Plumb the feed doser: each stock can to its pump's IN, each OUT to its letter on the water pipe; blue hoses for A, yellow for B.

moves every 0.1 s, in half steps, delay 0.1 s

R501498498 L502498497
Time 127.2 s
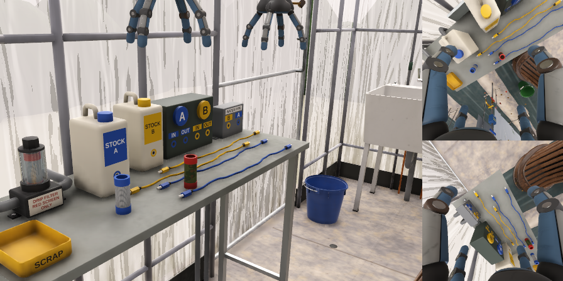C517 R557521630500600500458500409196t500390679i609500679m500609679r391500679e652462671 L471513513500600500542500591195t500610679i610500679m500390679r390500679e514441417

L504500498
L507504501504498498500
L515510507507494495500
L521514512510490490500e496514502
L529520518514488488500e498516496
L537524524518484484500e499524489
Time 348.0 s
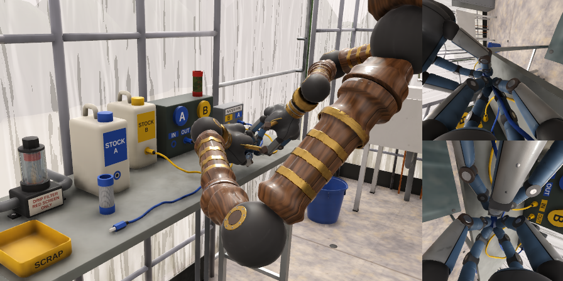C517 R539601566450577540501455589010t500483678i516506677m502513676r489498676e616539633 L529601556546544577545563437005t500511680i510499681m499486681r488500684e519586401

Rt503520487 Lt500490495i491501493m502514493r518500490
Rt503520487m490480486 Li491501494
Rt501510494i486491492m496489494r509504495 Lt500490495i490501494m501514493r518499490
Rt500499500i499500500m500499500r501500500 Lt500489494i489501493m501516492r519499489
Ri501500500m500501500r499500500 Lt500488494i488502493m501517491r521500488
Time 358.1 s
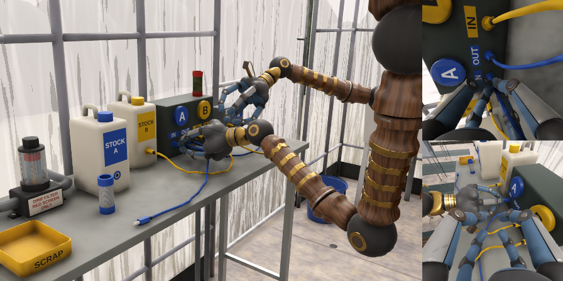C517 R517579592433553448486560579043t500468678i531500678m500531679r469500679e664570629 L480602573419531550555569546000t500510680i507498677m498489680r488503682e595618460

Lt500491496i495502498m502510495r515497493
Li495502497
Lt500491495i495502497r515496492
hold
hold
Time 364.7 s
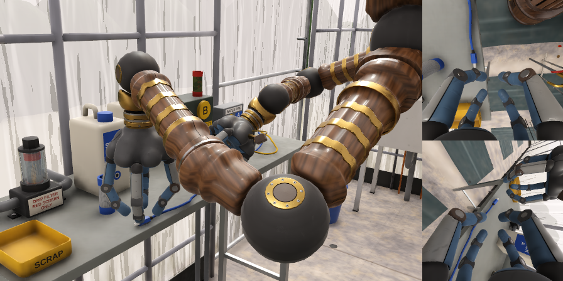C517 R492591482431556455428452551043t500468678i531500678m500531679r469500679e588553607 L464596443500600500600500506044t500531679i531500679m500468679r468500679e524559364

R496496466503476522500e497500495 L503498500500500500500
R497500472501480518500e498502499
R497504478500484516500
R500510484500488513500
R502508491499492507500
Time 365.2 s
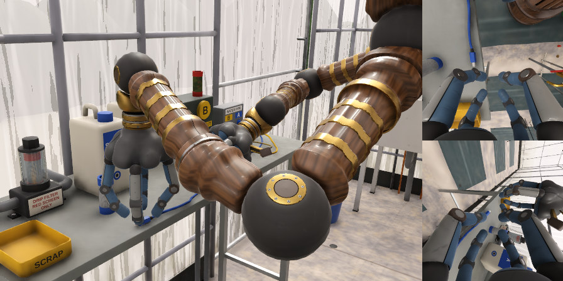C517 R490591473431545443430438535043t500468678i531500678m500531679r469500679e587553605 L464596443500600500600500506044t500531679i531500679m500468679r468500679e524557363

R502502497
hold
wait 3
R503498502 L504498501
R506498505 L505498504
hold
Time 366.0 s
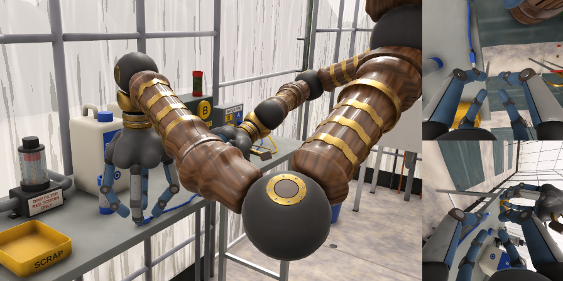C517 R490592473432544442430437534043t500468678i531500678m500531679r469500679e588554605 L464596443500600500600500506044t500531679i531500679m500468679r468500679e524557363

hold
hold
B501499500
B507493500
B517483500
B526474500
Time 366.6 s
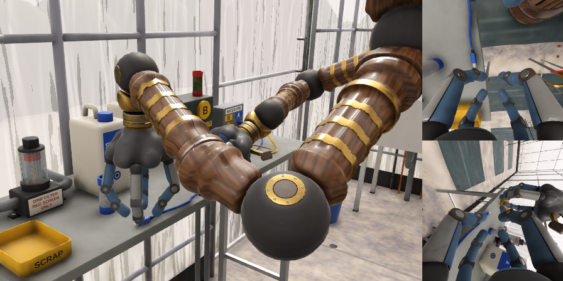C517 R491592474432544442431437534043t500468678i531500678m500531679r469500679e588555607 L464596444500600501600500506044t500531679i531500679m500468679r468500679e523557365

R501498511 B528471499
B522477499
B511489499
hold
hold
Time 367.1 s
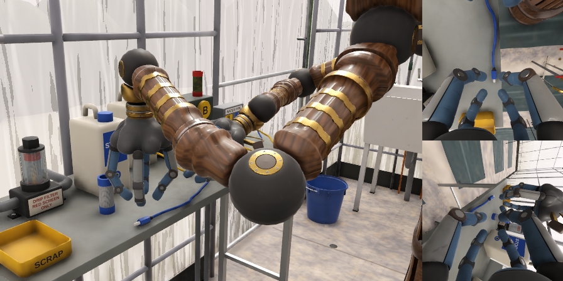C517 R488592494431543442431437535043t500468678i531500678m500531679r469500679e586554624 L461596464500600499600500505044t500531679i531500679m500468679r468500679e521557382

hold
L501498508
hold
hold
hold
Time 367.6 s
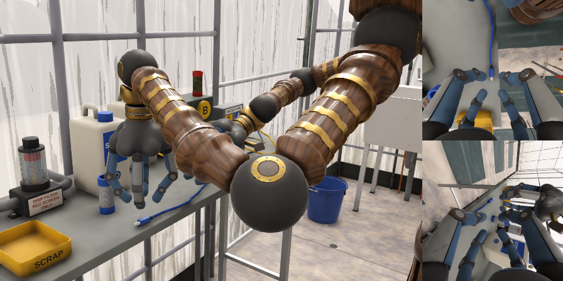C517 R488592491431544442431437534043t500468678i531500678m500531679r469500679e587554623 L462596461500600500600500505044t500531679i531500679m500468679r468500679e521557381

L504498495
hold
L502500501
L500516503500498500500e498490496
L500536500500496500500e501480486
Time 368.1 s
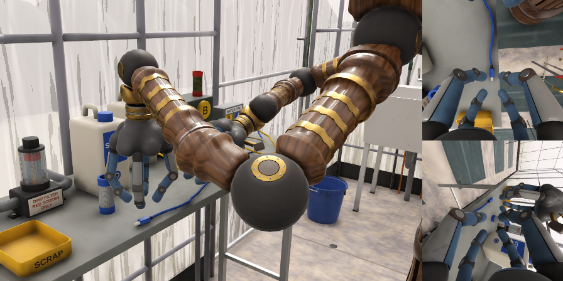C517 R488592491431544442431437534043t500468678i531500678m500531679r469500679e586554623 L462596461500600500600500505044t500531679i531500679m500468679r468500679e521557381

L500546497500496500500e502476484
L500548497500496500500e501476486
L500542497e498472486
L501532498e495470486
L503516500e496480492
